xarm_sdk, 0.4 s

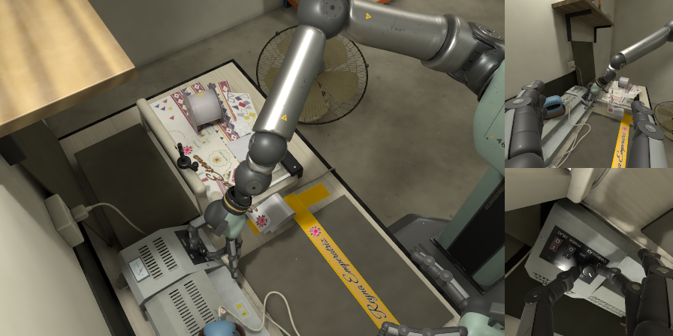R 741 -285 87, 59 -1 -81, -50 78 -37, 24, tips 0 -22 144, 23 79 144, 0 20 147, -23 89 140. L 545 72 341, 45 -89 -7, -89 -45 -9, 126, tips 0 76 145, 23 -74 147, 0 -74 147, -23 -74 147. Camera 862 149 1052, -29 -48 -83, -84 54 -2
right.set_servo_cartesian([741.2, -284.9, 86.8, -155.2, 27.2, -135.2])
right.set_gripper_position(161)
right.move_thumb(0.0, -22.0, 144.4)
right.move_index(23.0, 79.0, 144.3)
right.move_middle(0.0, 19.6, 146.7)
right.move_ring(-23.0, 89.2, 139.9)
left.set_servo_cartesian([544.6, 72.5, 341.0, -129.8, -83.6, -113.4])
left.set_gripper_position(850)
left.move_thumb(0.0, 75.8, 144.9)
left.move_index(23.0, -74.1, 146.5)
left.move_middle(0.0, -74.1, 146.5)
left.move_ring(-23.0, -74.1, 146.5)

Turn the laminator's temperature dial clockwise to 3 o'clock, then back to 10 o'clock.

right.set_servo_cartesian([740.9, -285.0, 86.6, -155.2, 27.2, -135.3])
right.set_gripper_position(242)
right.move_thumb(0.0, -27.4, 144.4)
right.move_index(23.0, 98.9, 131.9)
right.move_middle(0.0, 26.6, 146.7)
right.move_ring(-23.0, 101.4, 131.0)
left.set_servo_cartesian([544.4, 72.2, 340.9, -129.4, -83.6, -113.8])
